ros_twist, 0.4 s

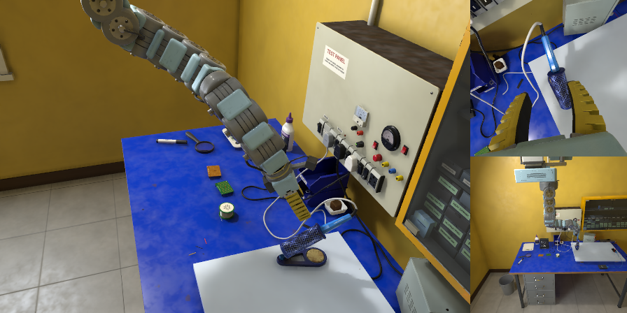R 477 401 983, 14 50 -85, 96 -27 0, 63. Base. Camera 1106 -31 1636, -77 30 -56, 34 94 3

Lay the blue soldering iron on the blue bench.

twist: {linear: {x: 0.083, y: 0.138, z: -0.046}, angular: {x: 0.15, y: -0.05, z: 0.16}}
gripper: {position: 0.042}
cmd_vel: {linear: {x: 0.000, y: 0.000}, angular: {z: 0.000}}
